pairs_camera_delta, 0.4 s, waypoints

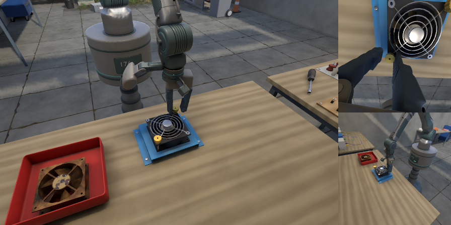R 11 -12 631, -1 73 69, -99 9 -11, 30. Camera 503, 1 -73 -68

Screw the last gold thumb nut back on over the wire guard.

position x=+1 y=-2 z=+3 rotation rx=-0.2 ry=+13.1 rz=+12.2 grip=-30
